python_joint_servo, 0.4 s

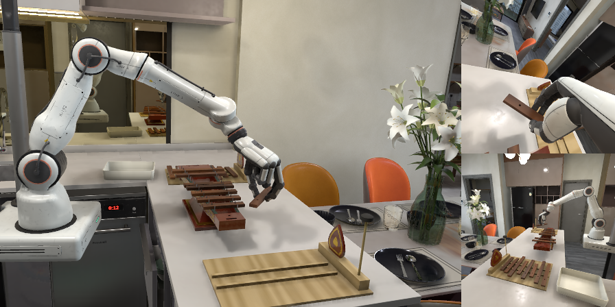R joints -6 19 99 -48 40 50, 728 9 171, 4 -1 -100, 88 -47 3, 19, tips 22 48 176, 33 88 178, 9 88 177, -14 60 80, -31 60 72. Torso joints 585. Base. Camera 476 -1143 589, 12 96 -24, 99 -11 5
arm.servo_j([-0.102, 0.326, 1.725, -0.836, 0.692, 0.875])
arm.gripper.move(0.019)
arm.move_thumb(0.022, 0.048, 0.176)
arm.move_index(0.033, 0.088, 0.178)
arm.move_middle(0.009, 0.088, 0.177)
arm.move_ring(-0.014, 0.060, 0.080)
arm.move_little(-0.031, 0.060, 0.072)
torso.move(0.585)
base.move(0.000, 0.000, 0.000)

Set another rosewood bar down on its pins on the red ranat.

arm.servo_j([-0.342, 0.317, 1.718, -1.060, 1.092, 1.231])
arm.gripper.move(0.004)
arm.move_thumb(0.024, 0.072, 0.167)
arm.move_index(0.032, 0.075, 0.174)
arm.move_middle(0.008, 0.077, 0.172)
arm.move_ring(-0.015, 0.061, 0.079)
